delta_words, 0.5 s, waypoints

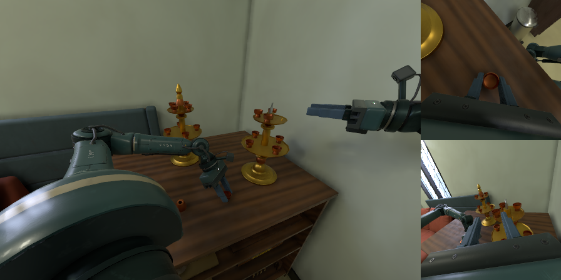R 289 104 386, -75 8 66, 66 0 75, 44. L 60 420 369, 48 84 -27, -48 0 -87, 33. Base. Head 49 27. Camera 445, 0 46 89, 100 0 0

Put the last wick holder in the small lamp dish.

R up 6 L up 6 close 33 B500500500
